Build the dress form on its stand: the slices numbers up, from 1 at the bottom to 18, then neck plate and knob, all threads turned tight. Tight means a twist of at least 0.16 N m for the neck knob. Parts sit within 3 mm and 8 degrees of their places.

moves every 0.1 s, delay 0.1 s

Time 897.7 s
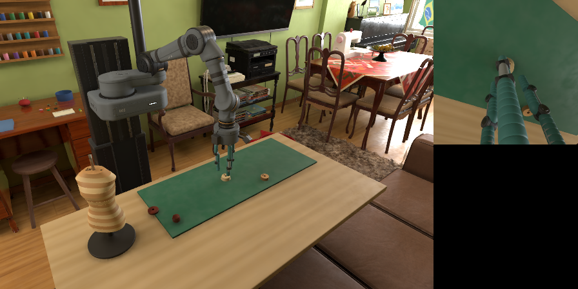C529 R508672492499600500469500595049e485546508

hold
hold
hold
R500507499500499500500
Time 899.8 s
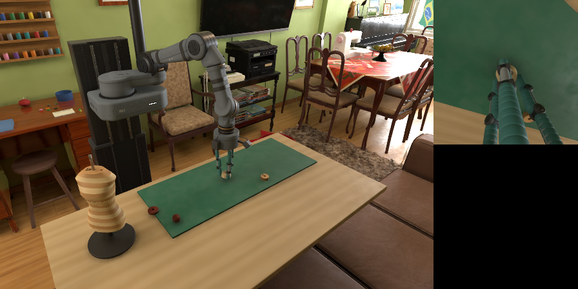C529 R508673491500600500467500594035e484546508

R500488500
hold
R500500500
R500500500500500500490
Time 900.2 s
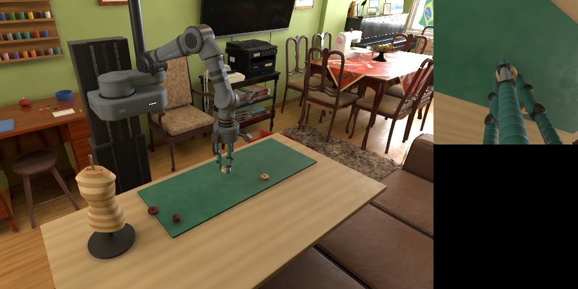C529 R508669491500600500467500594035e483544509

R499499499500499500500
R495495493500495500500
R489489486500490500500
R482481476500484500500
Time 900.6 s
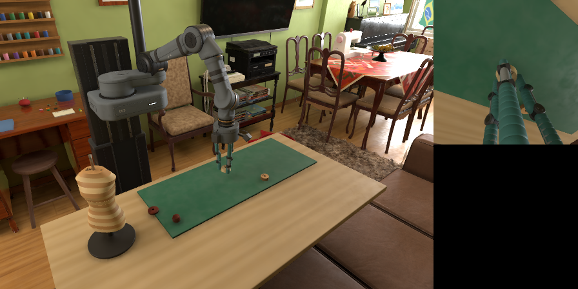C529 R506667490500600500462500592035e481541507

R476474468500478500500
R471469462500474500500
R469467459500471501500
R468466458500470501500
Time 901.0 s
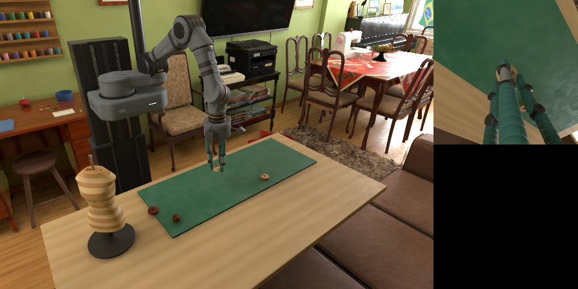C529 R496655474501600499432501574035e471531498

R467466458500470501500
R465466460501469501500
R464466462501469501500
R463466463500469501500
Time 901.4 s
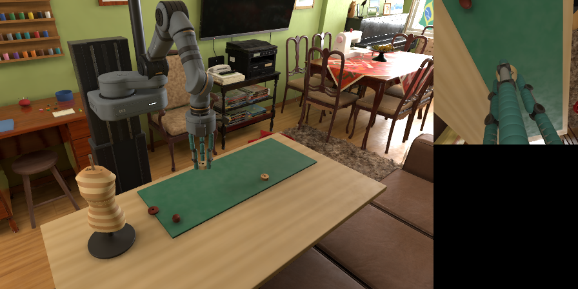C529 R482640456501600500406501535035e459521489

R461466465500469501500
R459466468500470501500
R457466470500470501500
R455466472500470501500
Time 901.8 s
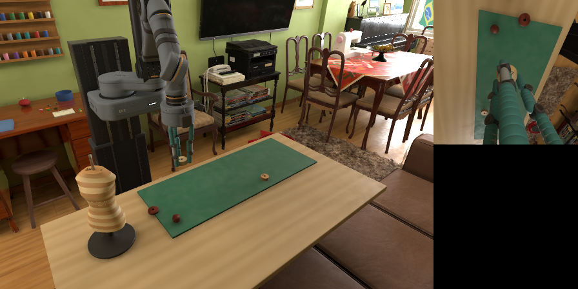C529 R465625440500600499401500490035e446513484

R454466473500469501500
R453466475501469501500e475492494
R452466477501470501500e476494493
R452466478500471501500
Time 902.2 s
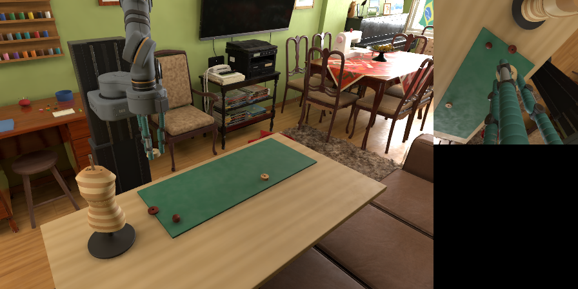C529 R445609428500600499416500446035e435509481

R452467477500470501500
R452471475500470501500
R453477474501471500500
R460488475501475500500
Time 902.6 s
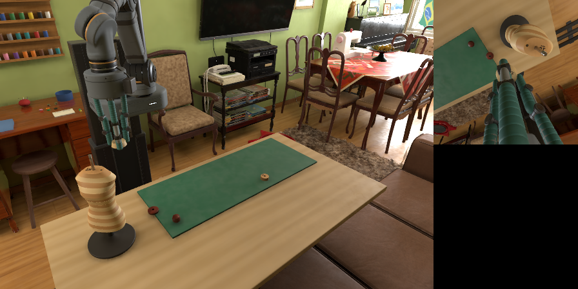C529 R425596417500600499448499415035e423508474

R470499477500481500500
R482508484499488501500
R492511492499494501500
R498507498
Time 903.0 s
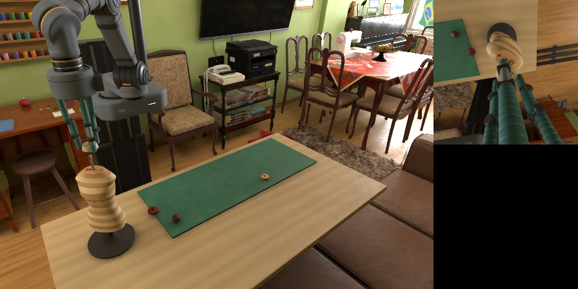C529 R414596408500600500471500404035e418510466

R500502500
hold
hold
R501504500
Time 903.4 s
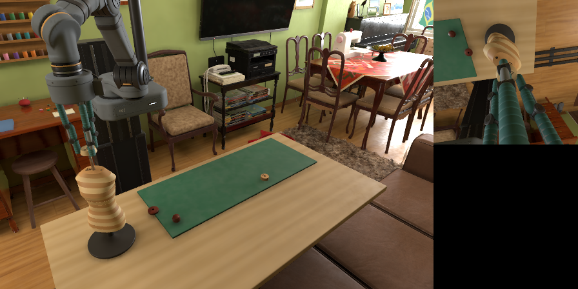C529 R413597408500600499471499404035e418510467

R501507500
R500508499
R499506499
hold
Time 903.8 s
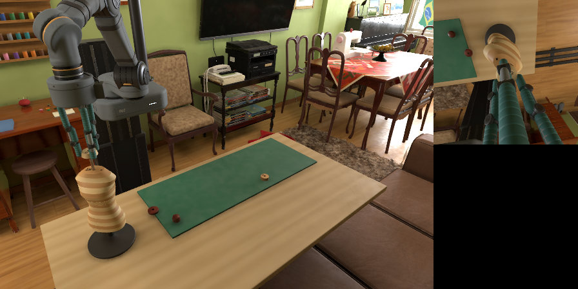C529 R414600408500600499471499404035e418511466

R500501500
hold
hold
R500506500
R500513500
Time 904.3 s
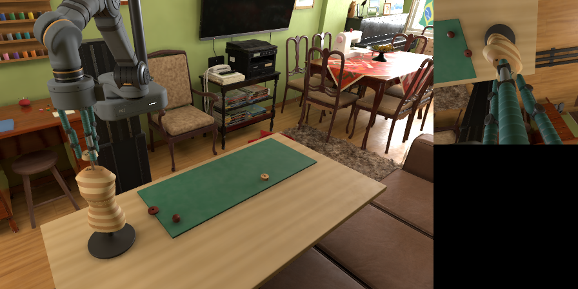C529 R414601408500600499471499404035e418511465

R500519500
R500521500
R500517500
R500511500500500500512
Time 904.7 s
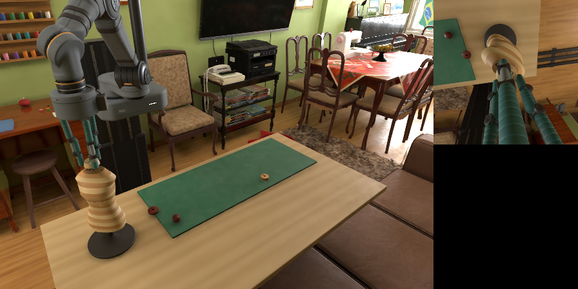C529 R414609408500600499471500404035e418513463

R500506500
hold
R500501500
hold
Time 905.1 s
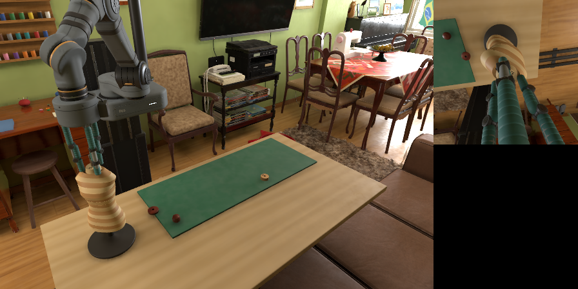C529 R414611408500600500471500404047e418513462

hold
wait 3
R500490501
R502480506
R509478522
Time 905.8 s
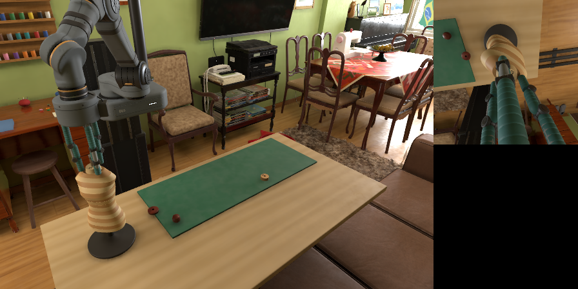C529 R414608408500600499471499404048e419512465

R519484539
R534496541500497501500
R548510534501494501500
R555520526501493500500e529502516
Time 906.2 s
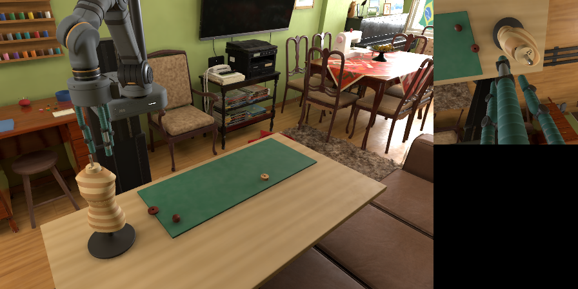C529 R424604424500600498474498403047e426506480

R557524520501492500500
R557524520501491500500
R557523519500491500500
R557524519500492499500
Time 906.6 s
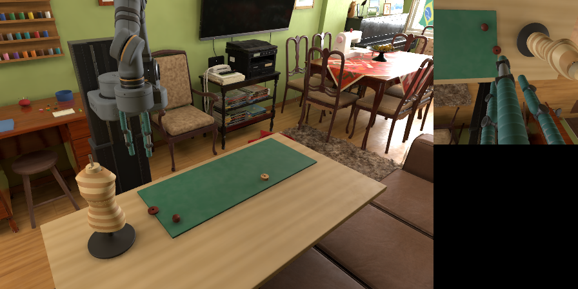C529 R448614434499600500487499401048e439509483

R558525519500492499500
R558525519500492499500
R557524520500492499500
R556524522500491499500
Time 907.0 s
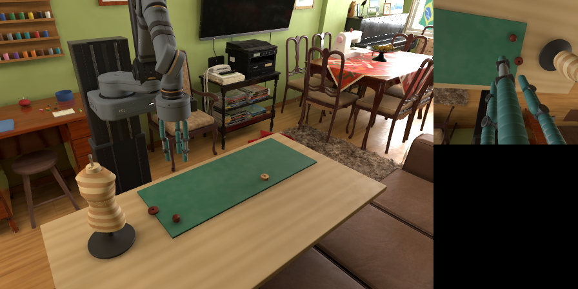C529 R473625444499600500499500400048e454515484

R555524522499491499497
R554525524499491499500
R554526526500491499500
R553526528500491499500
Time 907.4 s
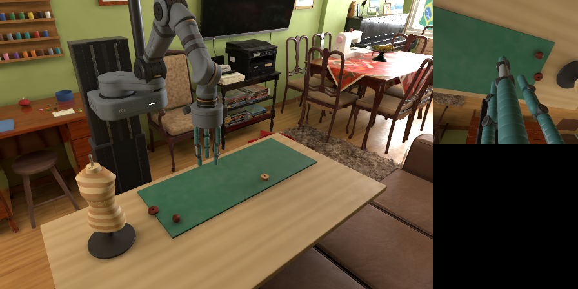C529 R497637455499600500512500401045e470523487

R552526529500491499500
R551526531500491498500e534527517
R550526531500491498500e532529519
R550526532500491498500
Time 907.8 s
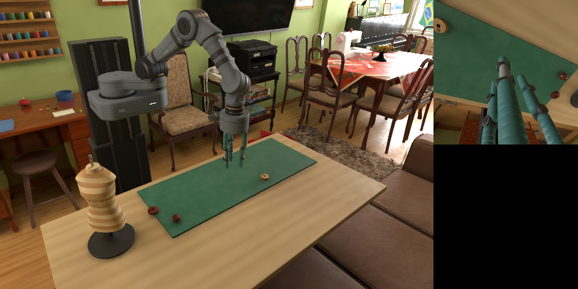C529 R518648470499600500526500403045e485535495

R551526531500491499500
R550526530500491499500
R548526529500492498500
R538527523500493498500
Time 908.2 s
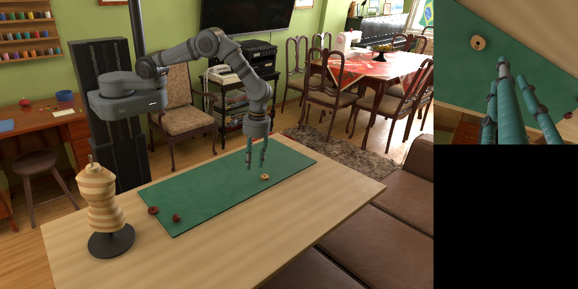C529 R539660485498600500539501408045e498552503

R527527515500495498500
R516524506500497498500
R508519501
R502511499
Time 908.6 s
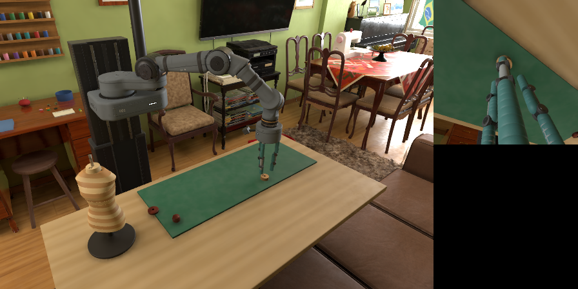C529 R549671492499600500544500410044e503565506

hold
hold
hold
R501507499
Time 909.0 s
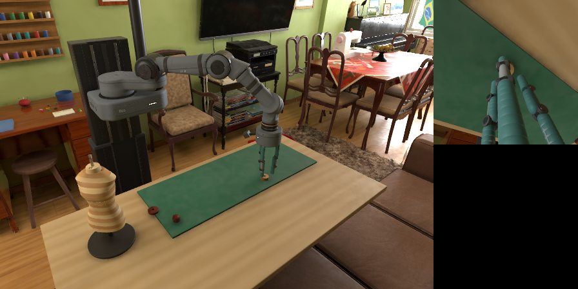C529 R549673492500600500544500410045e503565506

R501514499500499500500
R500516499
R500514499500500500479
R500508500
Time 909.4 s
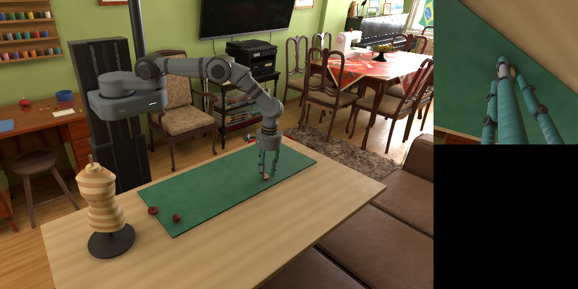C529 R549679491500600500545500411045e503571505

R500503500
R501501500
hold
hold
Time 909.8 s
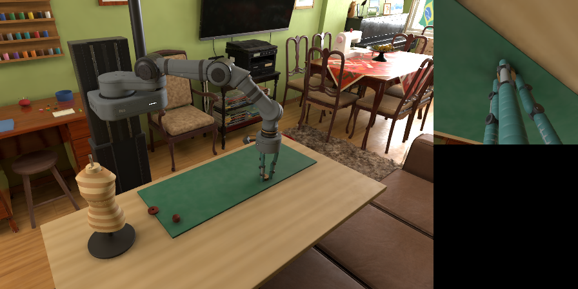C529 R549680491500600500545500411032e503572505

hold
hold
hold
R500499500
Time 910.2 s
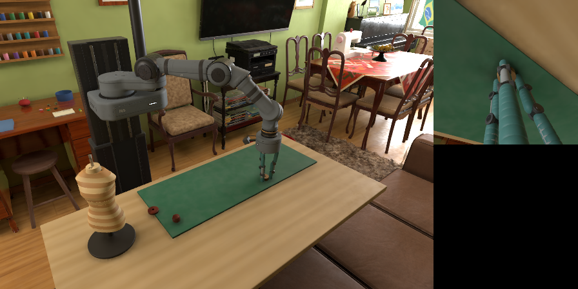C529 R549680491500600500545500411032e503572505

R500496500
R500487500
R500479500
R499476500
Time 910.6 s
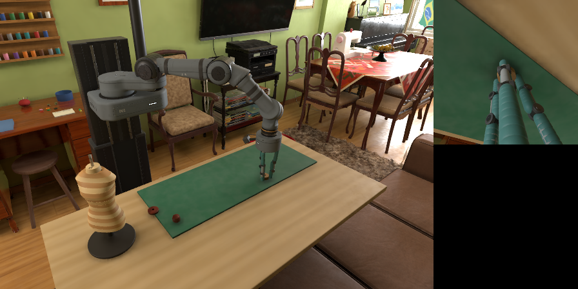C529 R550676491500600500545500411032e503567505

R499478500
R499487500
hold
hold
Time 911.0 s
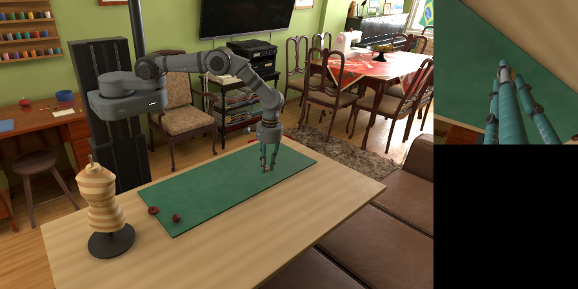C529 R549669492500600500545500411032e502562505

hold
R493495495500506500500
R484490490500514500500
R473483483500523500500e487472493
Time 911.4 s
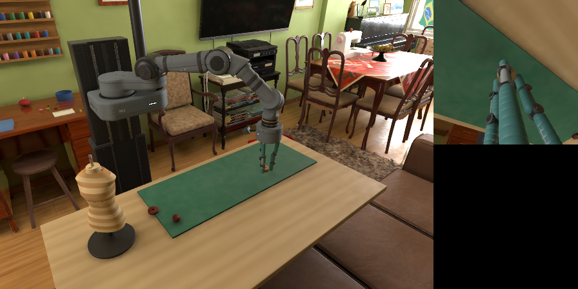C529 R547668490500600500539500408032e501558504

R464478478500531500500e481467492
R458474473500536500500
R455472471501539501500
R453471470501541502500
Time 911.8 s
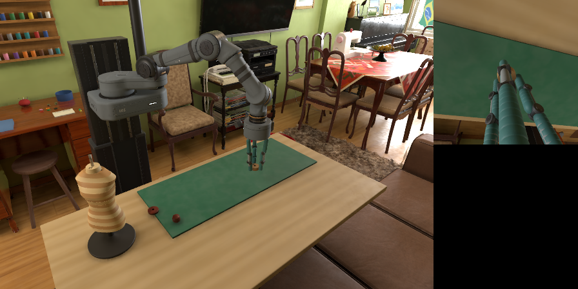C529 R532657479502600500492500400032e490542499

R453472470501542502500
R453472471501541502500
R452471470500541501500
R452471470500541501500
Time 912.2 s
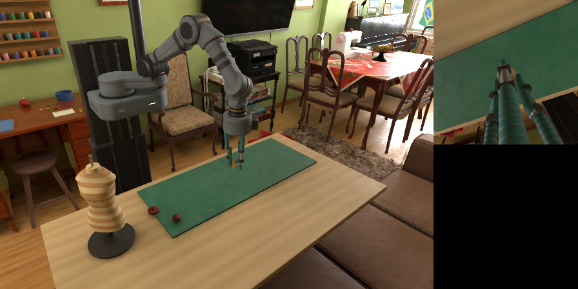C529 R512645465501600500435501424032e476530493

R452471471501541501500
R452471472501541502500
R451472472501541502500e469485495
R450472472501541501500e469488495
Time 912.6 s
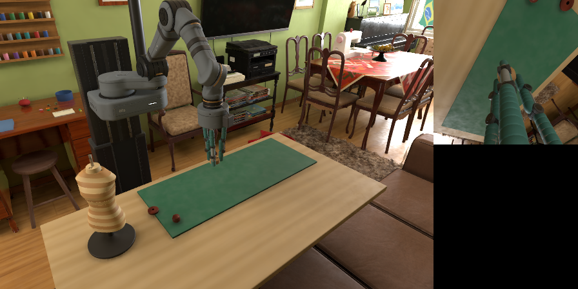C529 R492632452501600500403501477032e462521489

R449471473500541501500
R448471473500541502500
R449472474501541501500
R449472475501540501500
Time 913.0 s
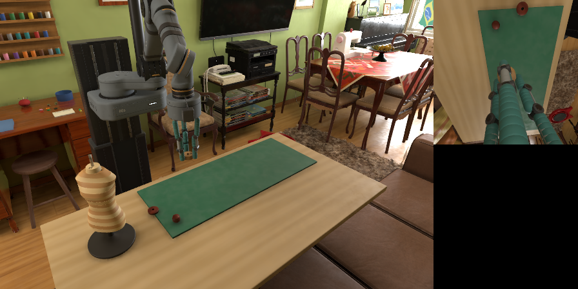C529 R470619439501600500408501538032e448516486

R449472476501540501500
R448472476500540501500
R448472476500540501500
R449472476501540501500
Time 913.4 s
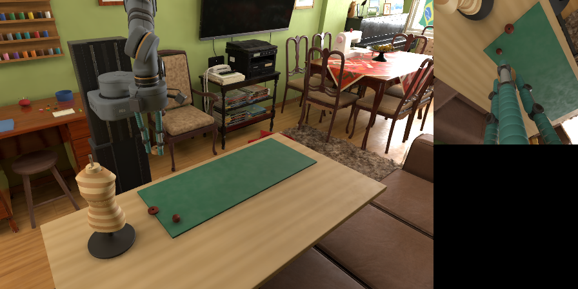C529 R448607427501600500447500585032e437513482

R449473475501539501500
R449476475500539501500
R450481476500538501500
R457490478500532500500
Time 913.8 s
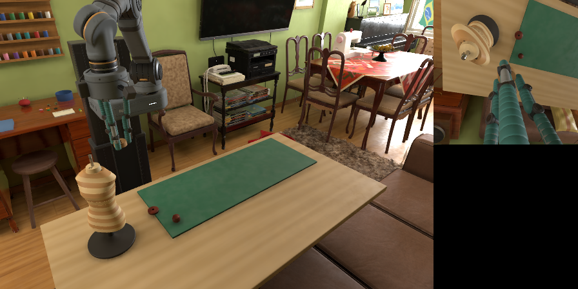C529 R426595416500600501505499600032e427513472

R467500481500525500500
R480508488500515501500
R491512494500507501500
R498508498
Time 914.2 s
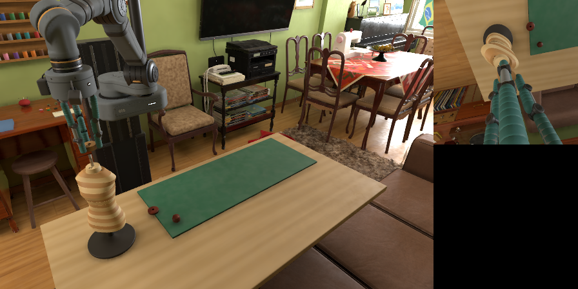C529 R413596408500600502537498593032e422516465

hold
R500500500499500500500
hold
hold
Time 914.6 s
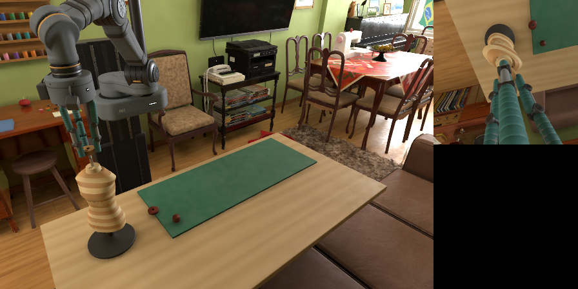C529 R413597408500600501538499593032e422516466

R500505500
R500510500
R499508500
R500503500
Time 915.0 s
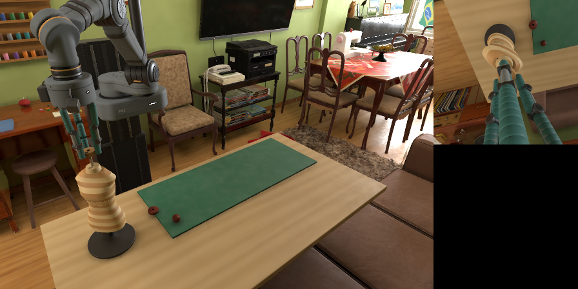C529 R413600408500600501538499593032e422517465

hold
hold
R500508500
R500516500
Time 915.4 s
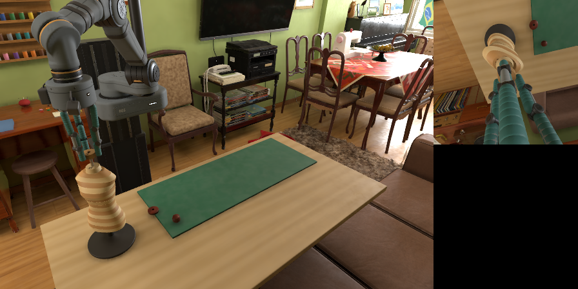C529 R413601408500600501538499593032e422517465

R500517500
R500514500500500500512
R500508500
R500504500e501504500
